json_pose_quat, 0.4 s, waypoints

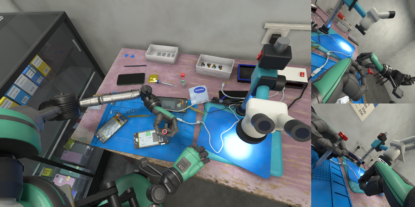R 494 46 50, 61 10 -79, 76 24 61, 0, tips 13 40 123, 22 48 125, 4 50 125, -12 51 122, -28 53 109. L 413 143 81, -56 -81 -15, -82 57 2, 0, tips 19 -38 105, 19 -54 107, 7 -45 63, -10 -43 56, -22 -41 51. Camera 362 -77 694, 13 52 -84, 88 -45 -15
{"right": {"position": [0.494, 0.046, 0.050], "rotation": [0.223, 0.570, 0.755, 0.235], "gripper": 0.000, "thumb": [0.013, 0.040, 0.123], "index": [0.022, 0.048, 0.125], "middle": [0.004, 0.050, 0.125], "ring": [-0.012, 0.051, 0.122], "little": [-0.028, 0.053, 0.109]}, "left": {"position": [0.413, 0.143, 0.081], "rotation": [0.580, 0.359, -0.669, 0.295], "gripper": 0.000, "thumb": [0.019, -0.038, 0.105], "index": [0.019, -0.054, 0.107], "middle": [0.007, -0.045, 0.063], "ring": [-0.010, -0.043, 0.056], "little": [-0.022, -0.041, 0.051]}}

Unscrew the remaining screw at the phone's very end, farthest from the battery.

{"right": {"position": [0.495, 0.046, 0.049], "thumb": [0.015, 0.042, 0.123], "index": [0.022, 0.050, 0.125]}, "left": {"position": [0.415, 0.142, 0.079], "rotation": [0.539, 0.437, -0.619, 0.367], "thumb": [0.019, -0.053, 0.098], "index": [0.022, -0.039, 0.097], "ring": [-0.011, -0.043, 0.056], "little": [-0.021, -0.041, 0.052]}}
